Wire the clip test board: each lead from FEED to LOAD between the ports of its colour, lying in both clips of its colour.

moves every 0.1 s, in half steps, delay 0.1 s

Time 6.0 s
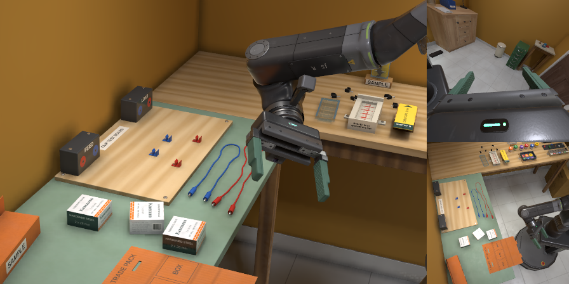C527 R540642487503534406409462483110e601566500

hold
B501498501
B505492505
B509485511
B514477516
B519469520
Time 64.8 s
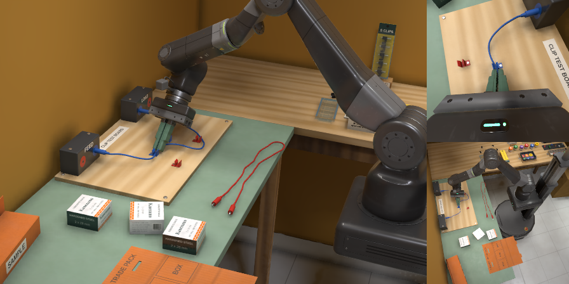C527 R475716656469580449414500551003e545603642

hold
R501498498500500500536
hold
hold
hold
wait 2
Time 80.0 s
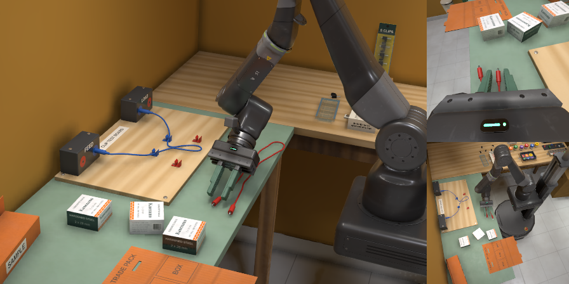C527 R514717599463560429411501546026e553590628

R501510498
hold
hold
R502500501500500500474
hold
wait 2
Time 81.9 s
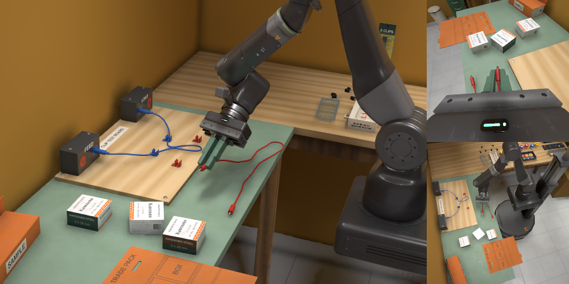C527 R502699611452561437420500560010e567579624

R435488582500530500500
R437488585500530500500
R441488586502530501500
R446490588501534503500
R450490589501536503500
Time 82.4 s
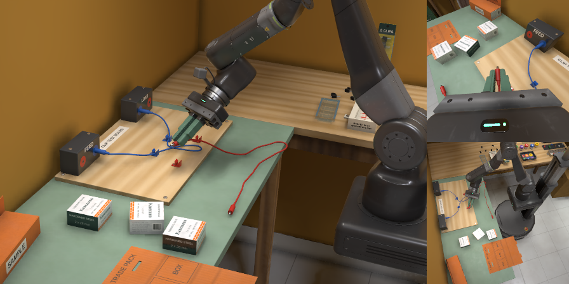C527 R486696634436561452440500580010e566582630

R455490593502538501500
R461490595500540500500
R468492597500542500500
R476494599502542501500
R482494599502542501500
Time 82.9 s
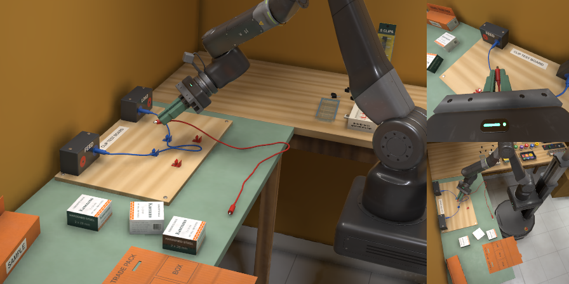C527 R476694660423561479473500596010e566584636

R490496602500538500500
R496498604500534500500
R502500604502532501500
R505500602502532501500
R511506602502532501500
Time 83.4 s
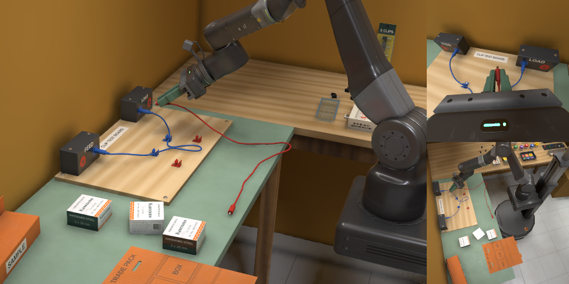C527 R474694688421561504505500600010e566587642

R518512600500534500500
R522518593500530500500
R521526583502526501500
R506540567502520501500
R488552549501512498500
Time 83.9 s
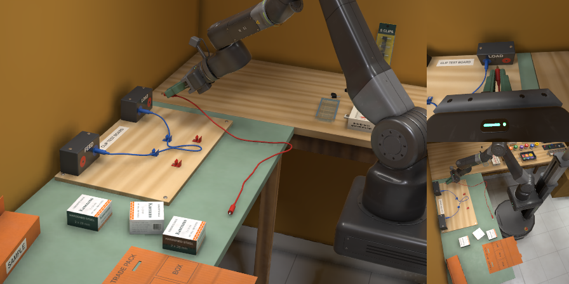C527 R478701712424560524530500595010e564594652

R478552529500506500500
R479540512
R489520503
R496506499
R501498498
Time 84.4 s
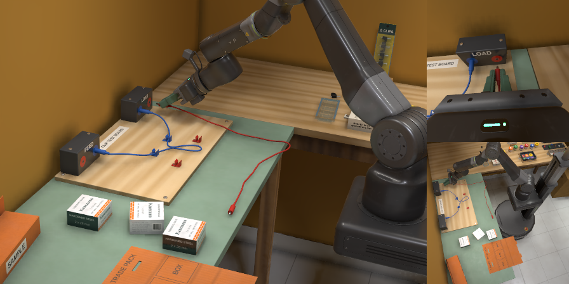C527 R474710717425560526532500595010e558601657

hold
hold
hold
R501496496
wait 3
R492498499
R482498503
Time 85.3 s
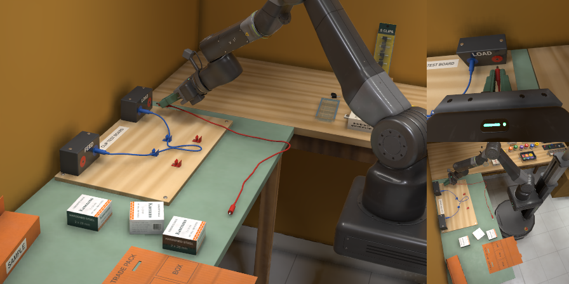C527 R474710717425560526532500595010e558601656

R480498504
R484498505
R486498504
R486498504
R487498502
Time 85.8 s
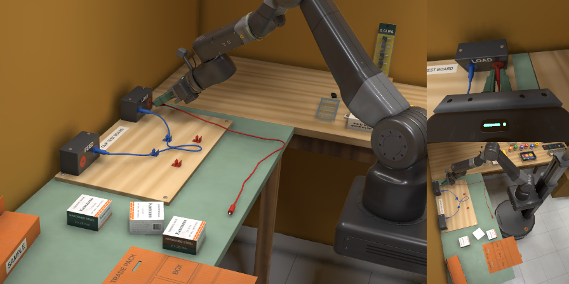C527 R469710718425560526532500595010e556603656

R485496501
R482494503
R477492505
R475492507
R475492507
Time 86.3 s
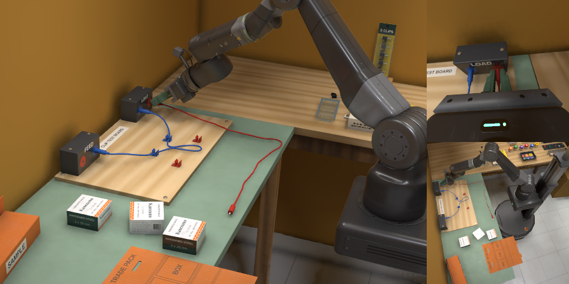C527 R467710719426562525532500595011e554605656

R480490504
hold
R487494502
R496496499
R501496498
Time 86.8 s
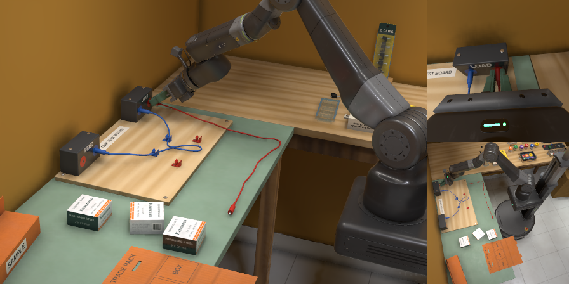C527 R467710719426562526533500595010e554605656

R504498495
hold
hold
R502498494500498500514
hold
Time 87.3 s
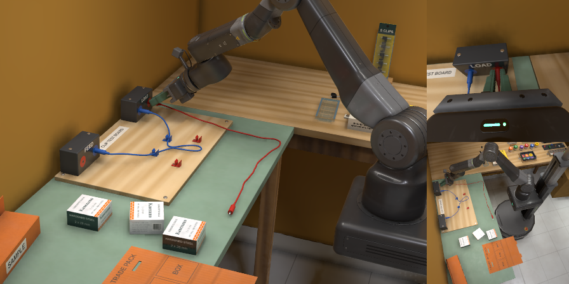C527 R467710719425560526532500595010e554604656

hold
hold
hold
R503496497500500500500
R503496497
R513484494
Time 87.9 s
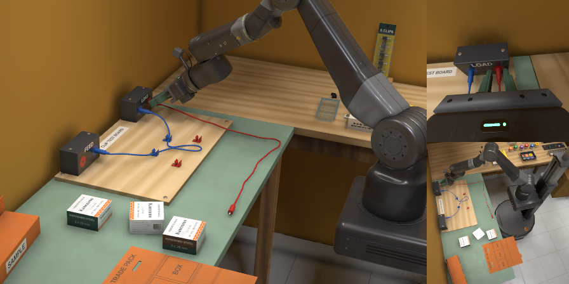C527 R467710719425561526532500595024e554604656

R523470487
R537458470501494498500
R544458449501486498500
R544462428500478500500
R541470412500472500500
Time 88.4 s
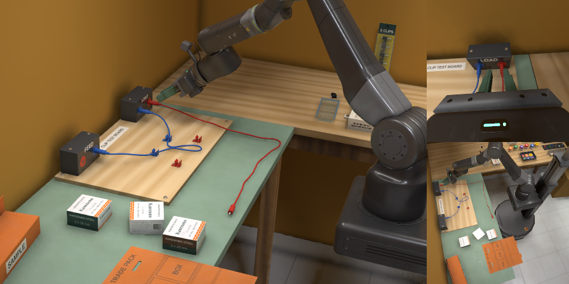C527 R474702713424561522528499596024e561596652

R539476405500466500500
R538478401500462500500
R539478399500456500500
R539480399500450500500
R539488399498446499500
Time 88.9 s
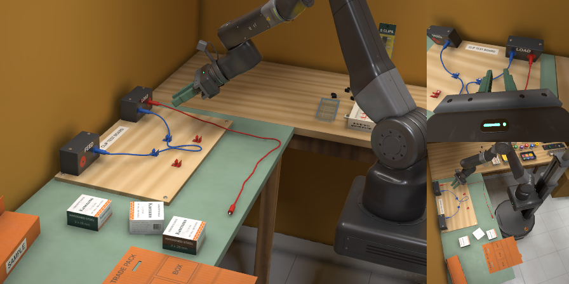C527 R485695685421561494492499600024e571585644

R540494397499446497500
R542498396501446498500
R542500396500448500500
R542504398498450499500
R541508400498450499500
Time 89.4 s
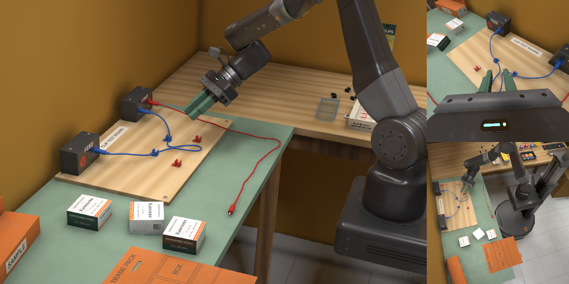C527 R496694659433561459447499585024e573582640

R542512398500452500500
R543514400501456498500
R543516400501458498500
R540518402500462500500
R540522402500464500500
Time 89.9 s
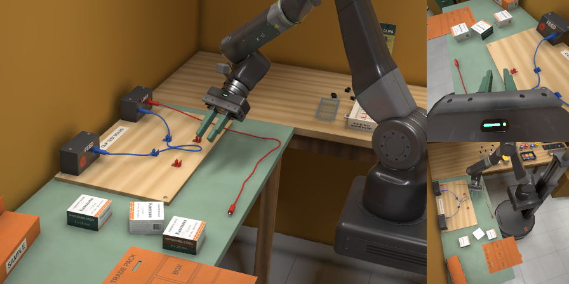C527 R507698632455562436418499557024e569582634

R542522404498466499500
R542524404498470499500
R541526406500474500500
R540528408500478500500
R539526414500482500500
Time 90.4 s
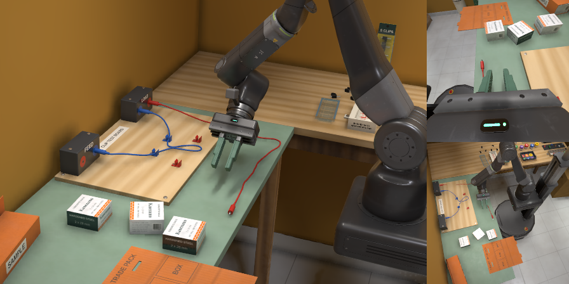C527 R518705607474562426405499532024e562583626

R530522432500488500500
R521514454
R509506478
R504500493
hold
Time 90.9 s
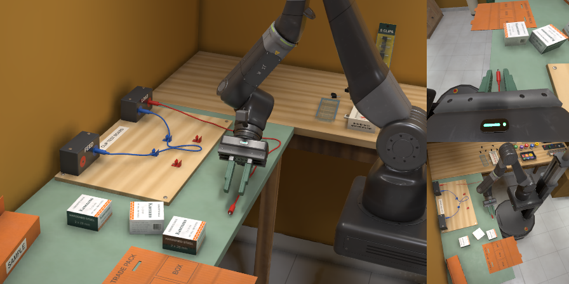C527 R523709594480562424403499525024e560583621

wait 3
R502500501
hold
hold
R500500500
hold
hold
R500512494
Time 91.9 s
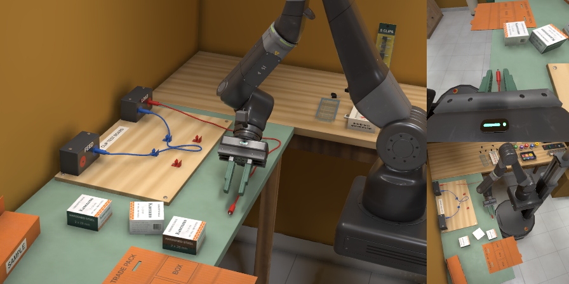C527 R523709594480562424403499525024e559584622

R500526487501502498500
R498534487
R499534489
R500528494
R501518498
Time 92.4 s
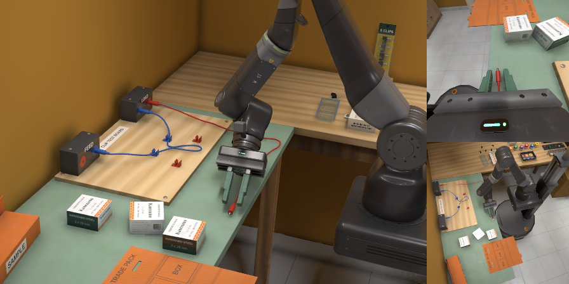C527 R522716591480562424403500526024e553588622

R503508499
hold
hold
R502500501500500500476
hold
hold
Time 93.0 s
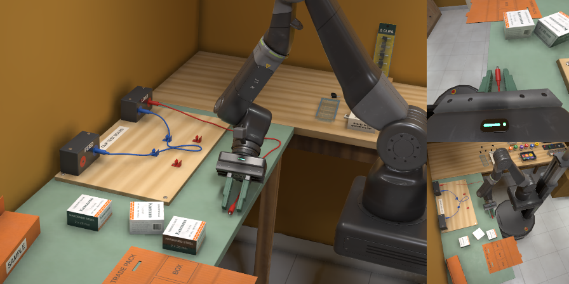C527 R522719591480562424403500526024e551590623

hold
hold
hold
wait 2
R497480501
R493458502
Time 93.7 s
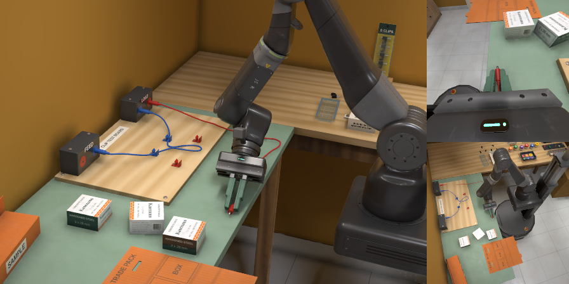C527 R522717591480562424403501526010e552589623

R488436505504508506500
R480424510508518507500
R468432515512530508500
R455452521513540506500
R441472527511546504500
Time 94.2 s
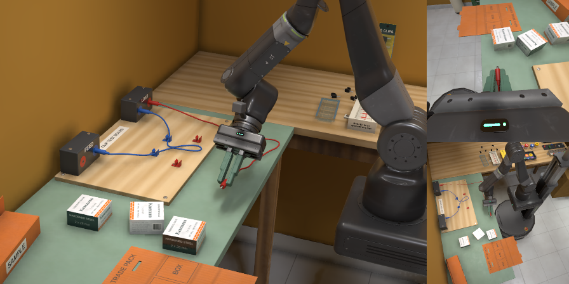C527 R515701595462566435411493545010e571576615

R429486530510550501500
R425496530508552501500
R427498531504552499500
R427498531502552501500
R427500529502552501500
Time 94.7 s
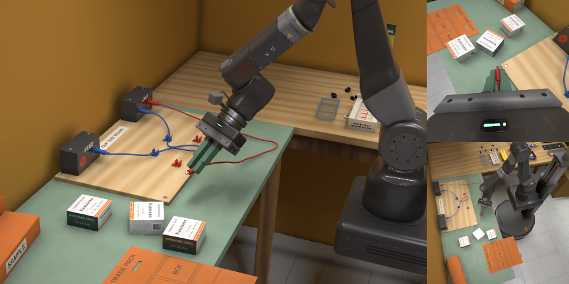C527 R497700602440570460437490577010e573574612

R428500527499552502500
R428500527497552503500
R426500528497552503500
R426500528494552504500
R422500527494552506500
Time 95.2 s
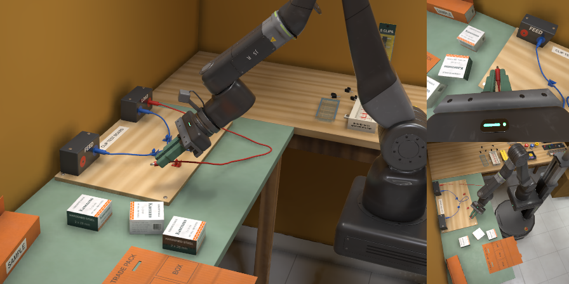C527 R475700610426568494485492599010e565578607

R419502528493550508500
R415510529493550508500
R410516530492546510500
R410526530495536509500
R419532528496524507500
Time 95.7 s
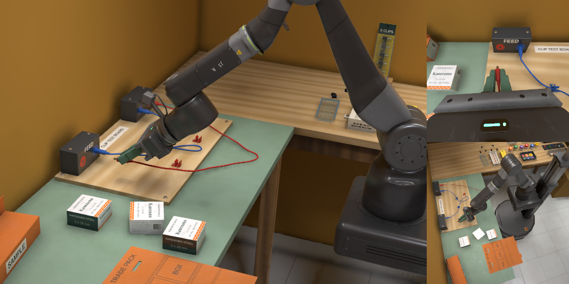C527 R454703617425563520525498597010e552586604

R438530522
R460522514
R482512509
hold
hold
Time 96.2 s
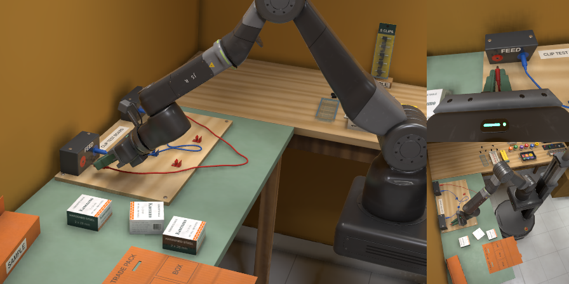C527 R442710622426562525532500595010e541596606

hold
R492496504
R483496507
R480498508
R483498507
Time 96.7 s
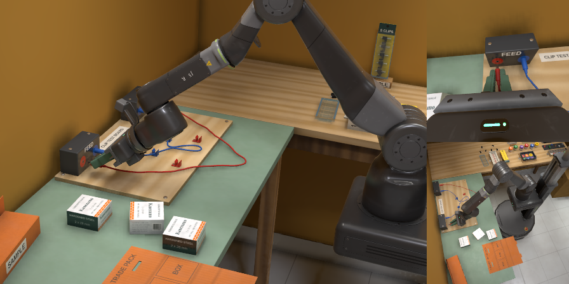C527 R439710623426562525532500595010e540597607

R485498506
R488498505
R488496505
R486494504
R481492506
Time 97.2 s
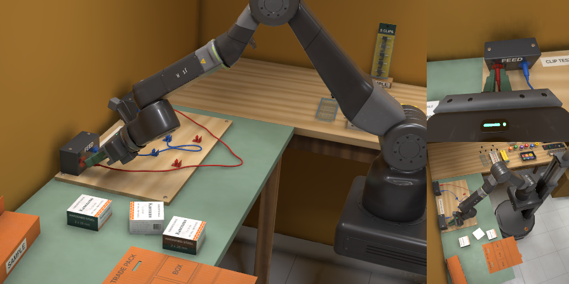C527 R436710624426563525532500595010e538599610

R479492508
R476490509501500504500
R472490508
hold
hold
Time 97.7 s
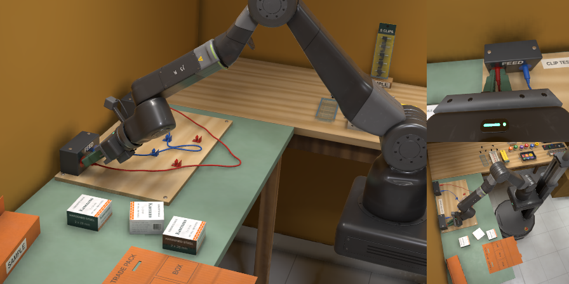C527 R434710624427564525533500595010e538600611

R489492503
R496494501
R501496498
R505496497
hold
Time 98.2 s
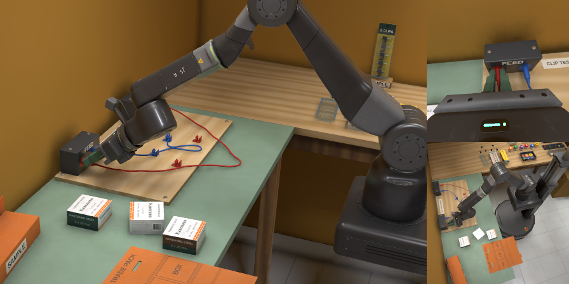C527 R434710624426562526533500595010e538600609

hold
R504496499500500500514
hold
hold
hold
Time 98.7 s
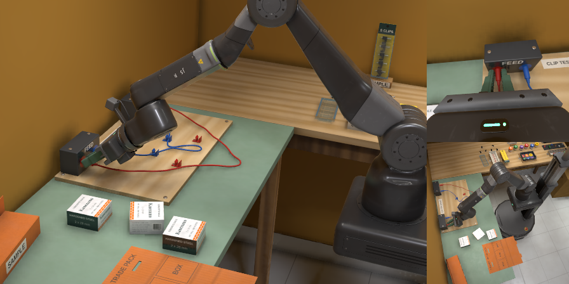C527 R435710624426562526533500595024e538599609

R504496499
R513486498
R527472494
R550460495502492501500
R571456502504482499500
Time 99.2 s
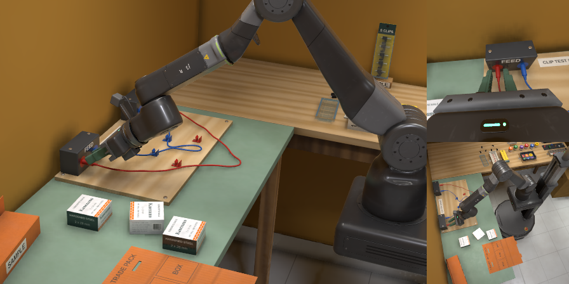C527 R438706623425562525532500595024e541597609

R586462513506476500500
R594472522506470500500
R597484525506464500500
R598490528506460502500
R598498528505458504500
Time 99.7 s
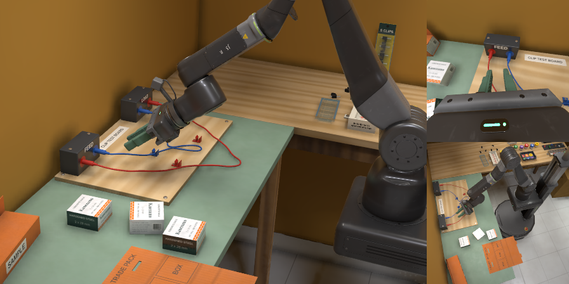C527 R464697629421561505501494600024e561582617

R599504526505460504494
R599510526501466504500
R598514528499472504500
R598518528495480503500
R596522527493486502500
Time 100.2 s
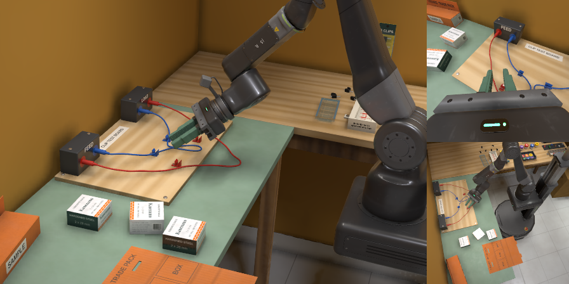C527 R488700635420558483474492596018e569579627

R594526528492492499500
R588526527490496499500
R569520520
R548516514496500499500
R523508506
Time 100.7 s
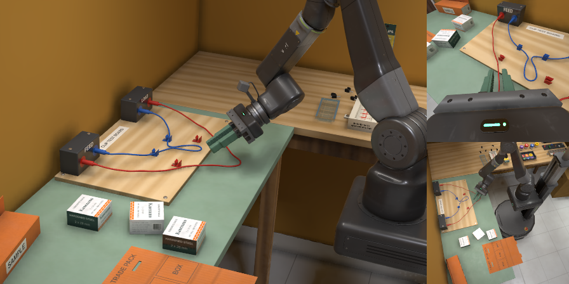C527 R511706642421556475469499595018e575582641

hold
hold
R487510496501500498500
R475524492
R470536488
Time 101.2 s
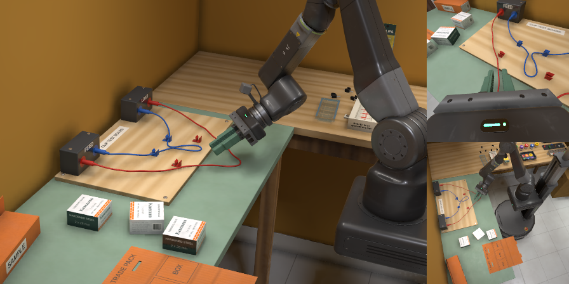C527 R510708642422557475469500595018e574582642

R476538490
R487530494
R495520496
R501510498
hold
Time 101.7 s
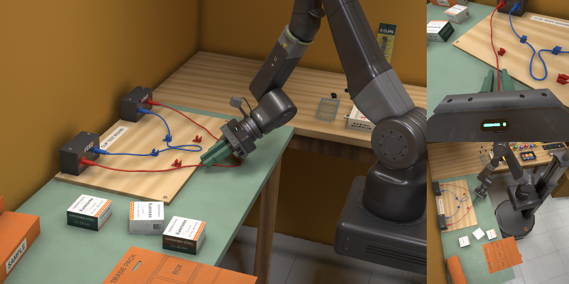C527 R505716640422557475469500595018e565590647

hold
R500498500500500500482
hold
R501498498
hold
hold
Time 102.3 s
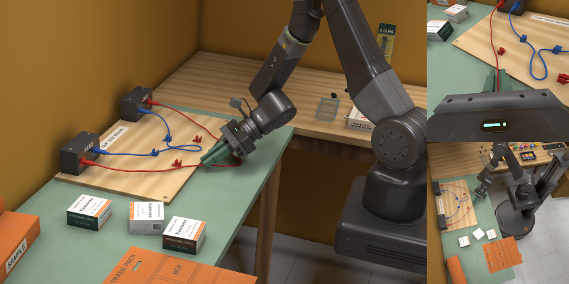C527 R505716641422557475469500595002e565590647

hold
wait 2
R496482499500498500500
R492466499500494500500
R487464500500478500500
R483474501500462500500
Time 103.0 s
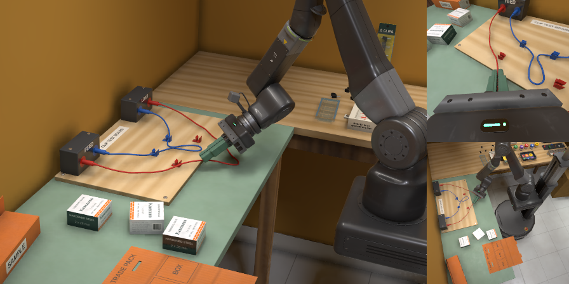C527 R504712641423557472465500594002e567587644

R479484500500452500500
R479492500500450500500
R479496501500452500500
R477500501500452500500
R475502500500452500500
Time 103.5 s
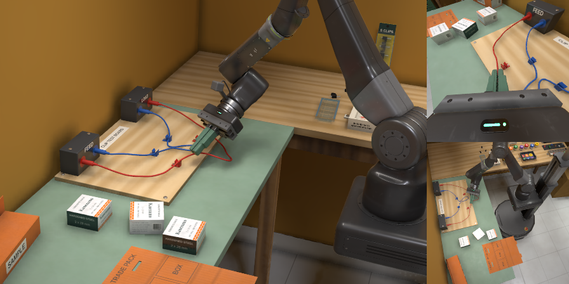C527 R497709641445557439426500567002e560592645

R472502501500454500500
R474502502499464502500
R479504501499478502500
R487502500500490500500
hold
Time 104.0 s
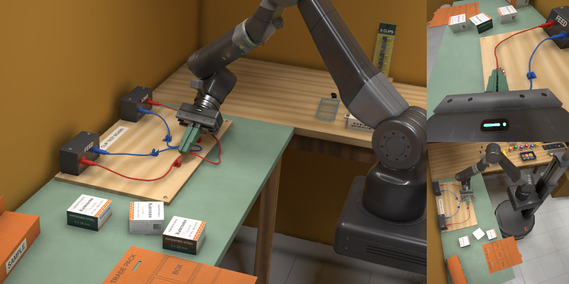C527 R491710642464557426410500544002e552599647

hold
hold
R501502498504494501500
R499504497506488500500
R499506497509484497500
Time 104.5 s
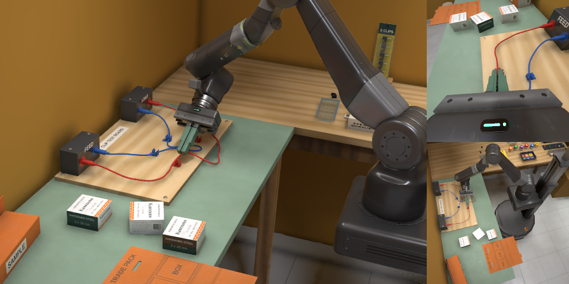C527 R491711642467558426408500540002e551601646

R499508497512482495500
R499512497509486497500
R501514498504492499500
R503512499502494501500
R503506499502490501500
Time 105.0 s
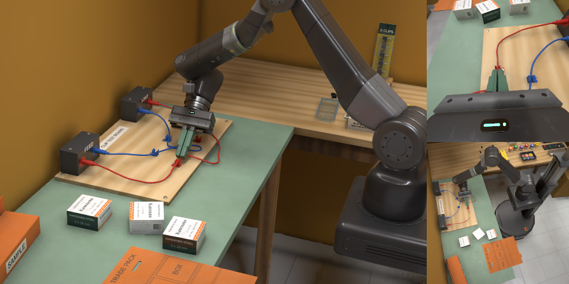C527 R491714642477564426404499530002e548603645

R500506500504484499500
R500506500504480499500
R501506498503482499500
R503504499503488499500
hold
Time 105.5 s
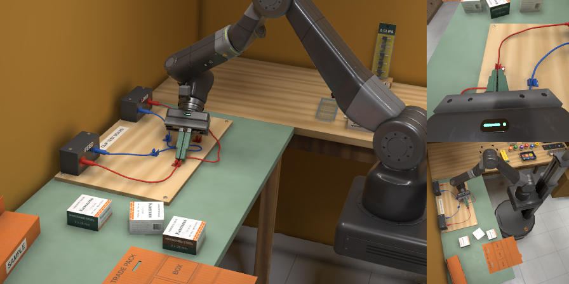C527 R491716642488566426401500515002e544606644

R501498498502498501500
hold
hold
R503500499500500500536
hold
hold
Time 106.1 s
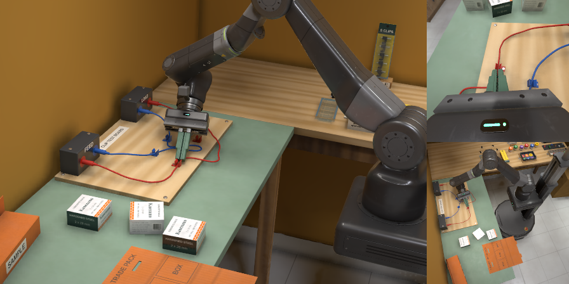C527 R491716642489566426401499514002e544606644

hold
hold
R494502498
R501498498
R501496490
